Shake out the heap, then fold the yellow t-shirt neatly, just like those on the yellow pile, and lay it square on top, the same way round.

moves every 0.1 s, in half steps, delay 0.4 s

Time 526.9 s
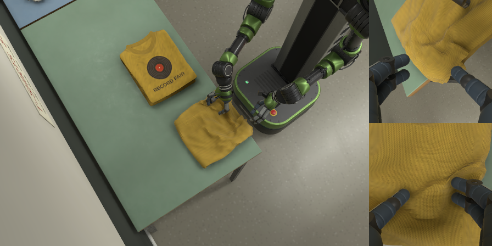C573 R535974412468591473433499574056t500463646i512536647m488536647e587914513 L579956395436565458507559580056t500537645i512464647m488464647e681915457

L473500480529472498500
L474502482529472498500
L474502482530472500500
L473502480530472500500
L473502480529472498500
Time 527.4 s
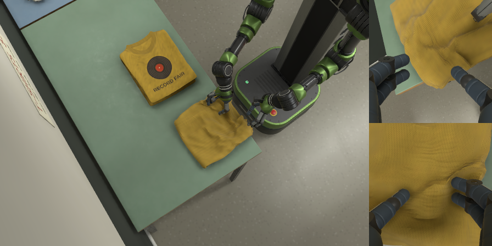C573 R535974412468591473433499574056t500463646i512536647m488536647e587914513 L574955391443573462491540591056t500537645i512464647m488464647e674917452

L473502480529472498500
L473502480529472498500
L473500480530472500500
L475500479529472498500
L476500481529474498500
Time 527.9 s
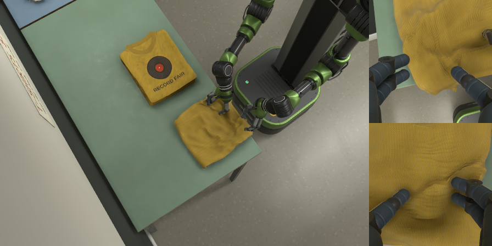C573 R535974412468591473433499574056t500463646i512536647m488536647e587914513 L569956387451581468473521594056t500537645i512464647m488464647e666917445

L482502487521482499500
hold
hold
hold
hold
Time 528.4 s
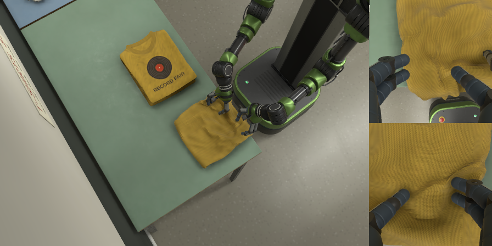C573 R535974412468591473433499574056t500463646i512536647m488536647e587914513 L564957382458588476456503590056t500537645i512464647m488464647e659917439

L497512499
L492526495501500497500
L489538493
L489542493502500495500
L489544493502500495500
L489542493502500495500
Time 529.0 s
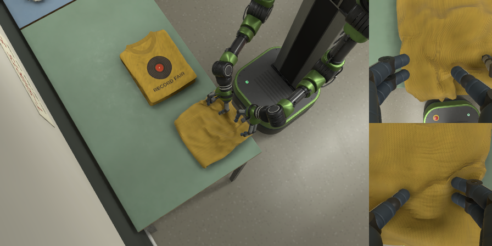C573 R535974412468591473433499574056t500463646i512536647m488536647e587914513 L563957382458588478453500588056t500537645i512464647m488464647e657917437

L489542493
L489544493502500495500
L487542494
L487540494502500495500
L492530496
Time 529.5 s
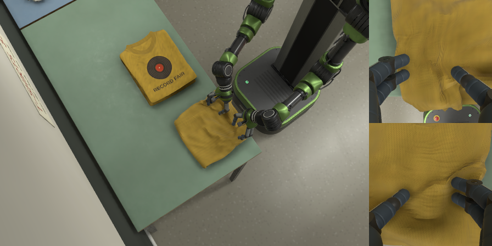C573 R535974412468591473433499574056t500463646i512536647m488536647e587914513 L560966380461590480453500588056t500537645i512464647m488464647e654916434

Rm500502501
hold
hold
R501502502
hold
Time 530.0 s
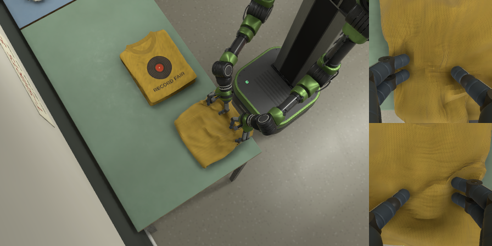C573 R535974412468591473433499574056t500463646i512536647m488536647e587914513 L558974378464591481453500588056t500537645i512464647m488464646e650915431

R506502504m500502500 L503502503m500499501
R512502510 L509502507
R518502515 L515504511
R523502517 L520504514
R526502518 L523504517
R528502517 L525502516
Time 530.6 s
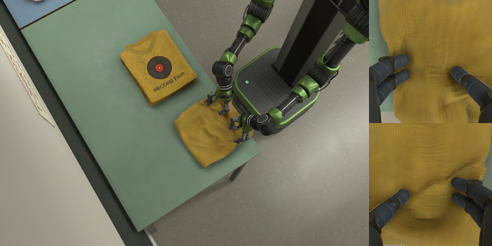C573 R535974412468591473433499574056t500463646i512536647m488536647e587914513 L558975378464591481453500588056t500537645i512464647m488464646e650915431

R526500518m500499500 L525504516
R526502518 L523504515
R526502518 L523502515
R526502518m500499500 L523504515m500500501
R523502515 L520504514
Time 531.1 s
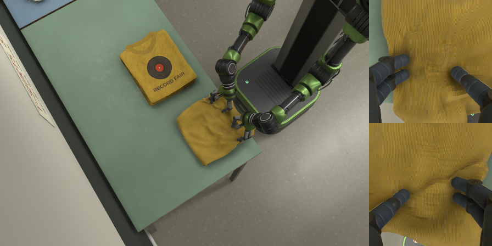C573 R539974415468591473433498574057t500463646i512536647m488538647e589915516 L561975381464591481453501588056t500537645i512464647m488464647e653916433

R515500511m500498500
hold
hold
hold
hold
